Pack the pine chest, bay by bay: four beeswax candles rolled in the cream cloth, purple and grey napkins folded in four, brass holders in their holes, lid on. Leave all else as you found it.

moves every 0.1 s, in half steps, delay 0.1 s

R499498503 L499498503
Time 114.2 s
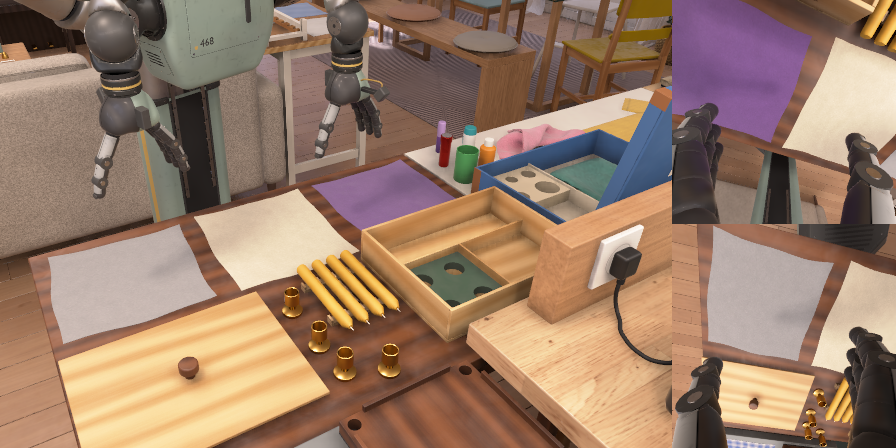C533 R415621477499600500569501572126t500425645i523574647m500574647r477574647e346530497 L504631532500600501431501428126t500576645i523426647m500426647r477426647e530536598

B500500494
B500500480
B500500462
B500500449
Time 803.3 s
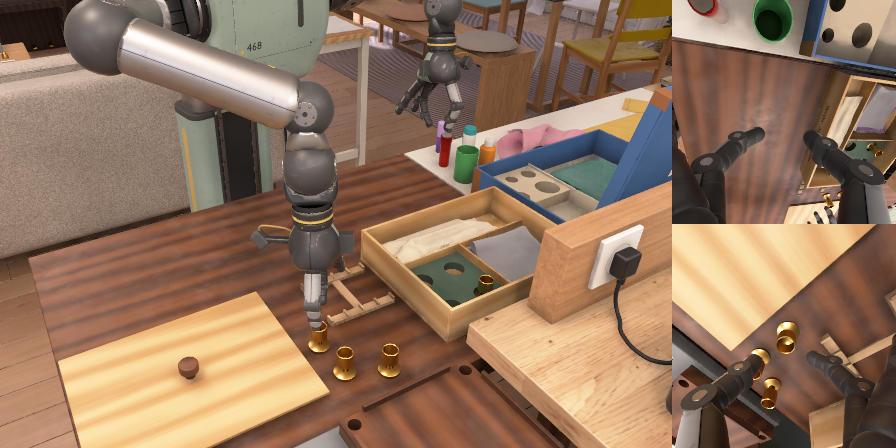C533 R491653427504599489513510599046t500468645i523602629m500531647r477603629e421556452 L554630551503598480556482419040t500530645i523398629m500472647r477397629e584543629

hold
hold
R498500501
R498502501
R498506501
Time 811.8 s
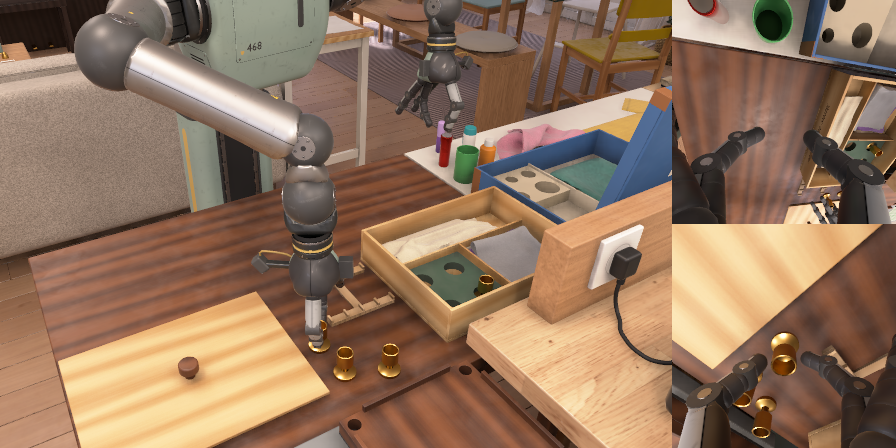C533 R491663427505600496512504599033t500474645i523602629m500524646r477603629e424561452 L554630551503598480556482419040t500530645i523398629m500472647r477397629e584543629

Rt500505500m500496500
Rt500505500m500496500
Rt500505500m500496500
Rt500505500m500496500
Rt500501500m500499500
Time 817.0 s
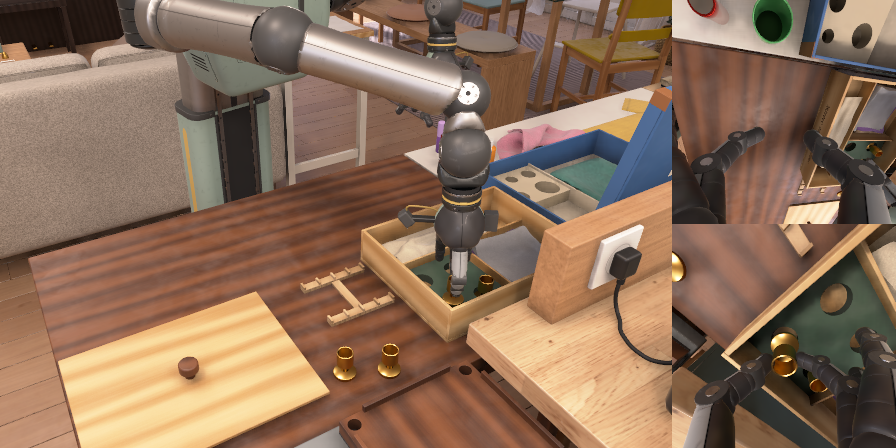C533 R547655445505600496512504599019t500481644i523579645m500518646r477577645e478565480 L554630551503598480556482419040t500530645i523398629m500472647r477397629e584543629

hold
hold
hold
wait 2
R492498502
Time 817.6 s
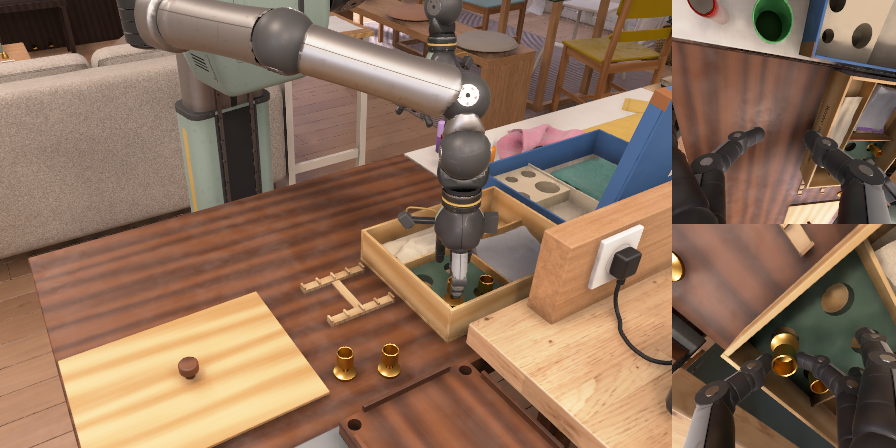C533 R547655445505600496512504599019t500481644i523579645m500518646r477577645e478566481 L554630551503598480556482419040t500530645i523398629m500472647r477397629e584543629

hold
hold
hold
hold
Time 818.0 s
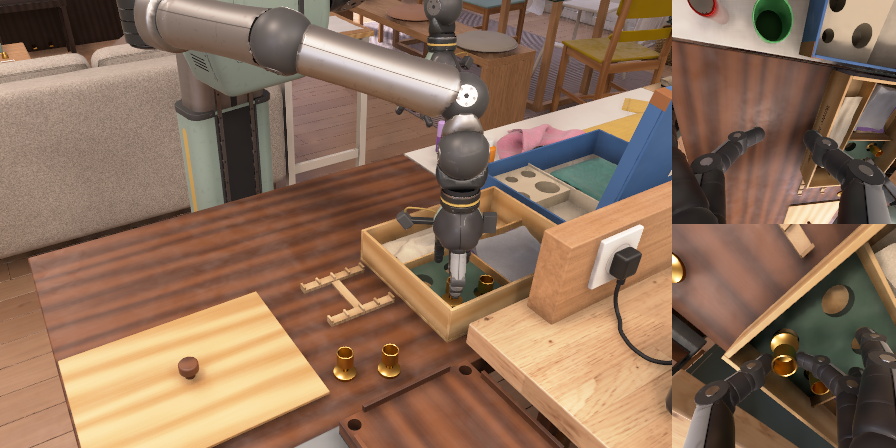C533 R547655445505600496512504599019t500481644i523579645m500518646r477577645e478566480 L554630551503598480556482419040t500530645i523398629m500472647r477397629e584543629

hold
R495500503
R496502502
R496504502
R496504502
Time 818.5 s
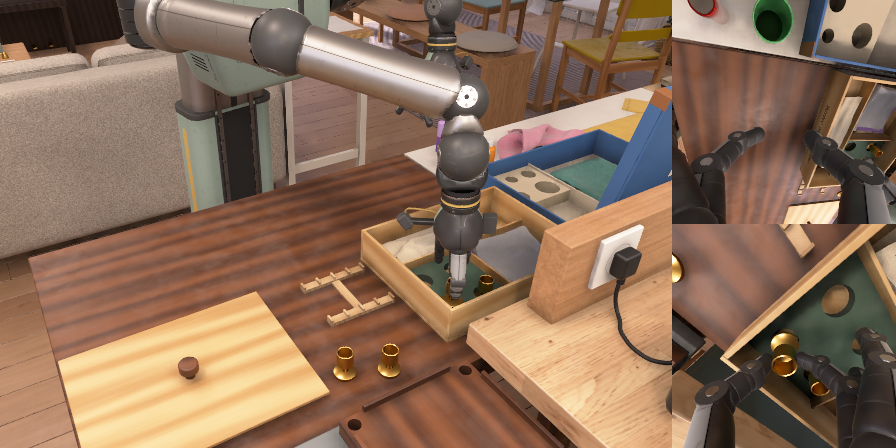C533 R547656445505600496512504599019t500481644i523579645m500518646r477577645e478566480 L554630551503598480556482419040t500530645i523398629m500472647r477397629e584543629

R496506502
R496506502
R495506503
R494506501
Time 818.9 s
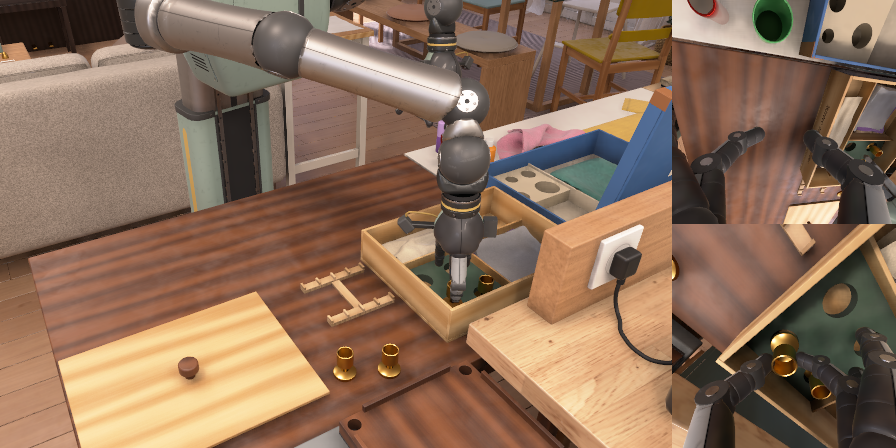C533 R547658445505600496512504599019t500481644i523579645m500518646r477577645e478567481 L554630551503598480556482419040t500530645i523398629m500472647r477397629e584543629

R494508501
R496506502
R496506502
R495506503
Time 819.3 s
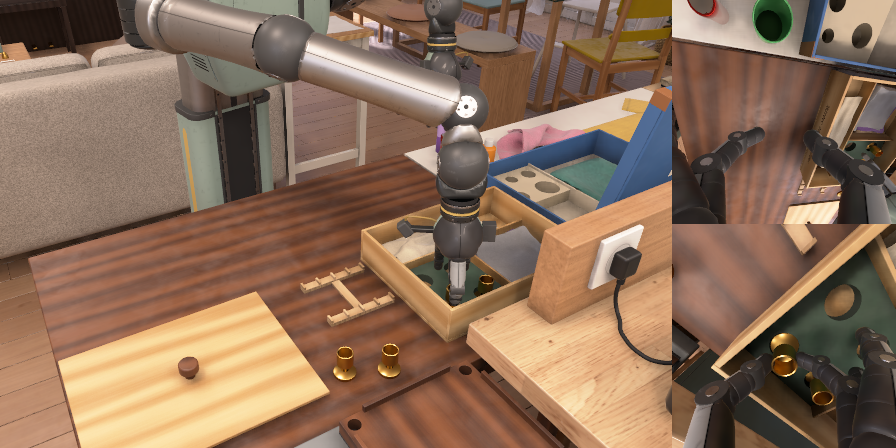C533 R547660445505600496512504599019t500481644i523579645m500518646r477577645e479568481 L554630551503598480556482419040t500530645i523398629m500472647r477397629e584543629

R494506501
R496504500
R496504502
R495502503
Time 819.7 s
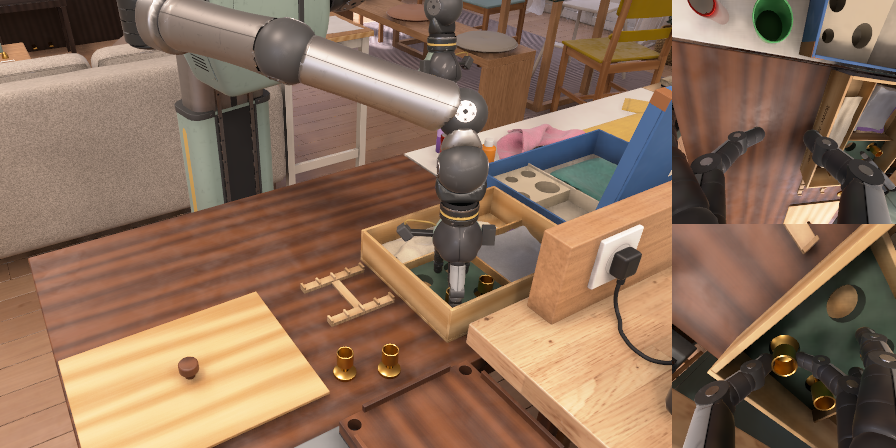C533 R547661445505600496512504599019t500481644i523579645m500518646r477577645e479570481 L554630551503598480556482419040t500530645i523398629m500472647r477397629e584543629

R495500503
hold
hold
Rt500504499m500492498
Rt500501500m500499500
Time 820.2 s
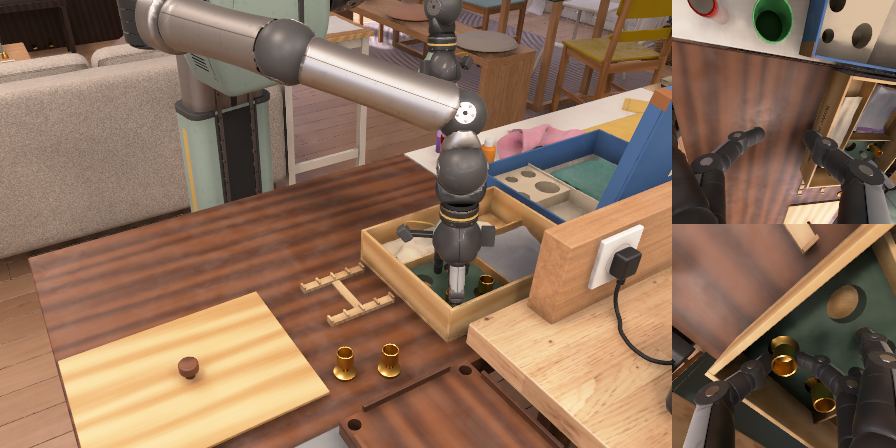C533 R547662445505600496512504599019t500481644i523579645m500518646r477577645e479570481 L554630551503598480556482419040t500530645i523398629m500472647r477397629e584543629

Rt500499500m500501500
R495500503
Rt500499500m500501500
Rt500499500m500501500
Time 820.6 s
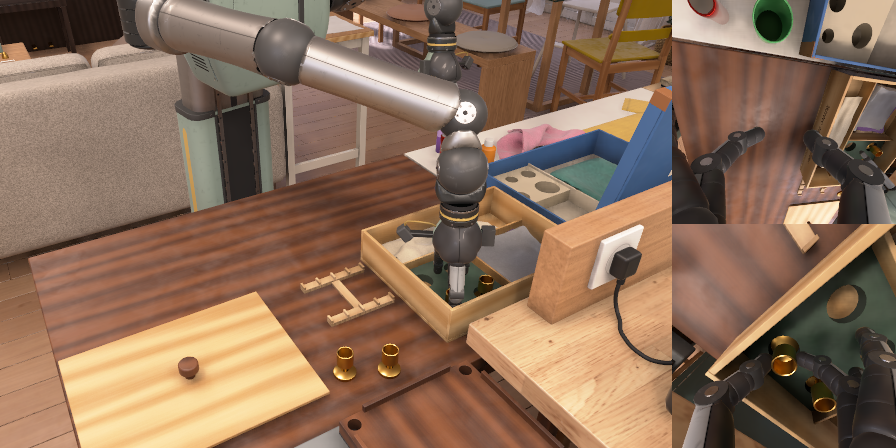C533 R547662445505600496512504599022t500480645i523579645m500520646r477577645e479570481 L554630551503598480556482419040t500530645i523398629m500472647r477397629e584543629

Rt500495500i500502499m500505500r500502499
Rt500493500i500512493m500505500r500512494
R496498500i500517490r500517491
Ri500517489r500516490
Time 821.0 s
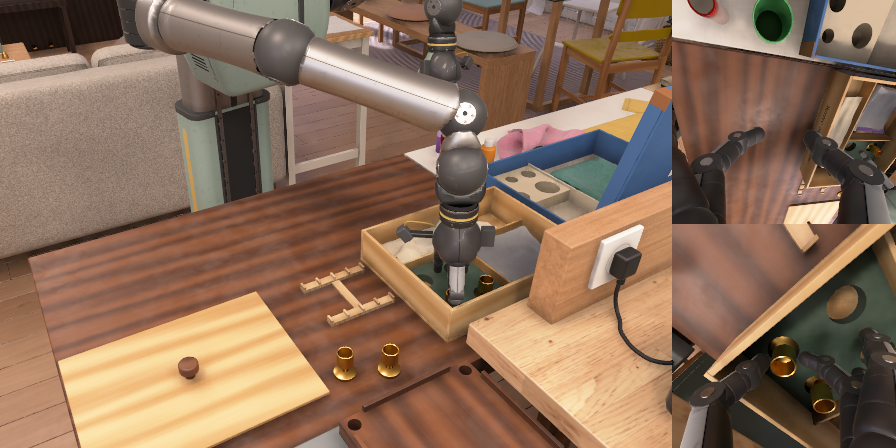C533 R547662445505600496512504599031t500475645i523584642m500524646r477583642e479570481 L554630551503598480556482419040t500530645i523398629m500472647r477397629e584543629

Rt500499500i500512491m500501500r500513491
Ri500508493r500509492
Rr500507494
Ri500504497
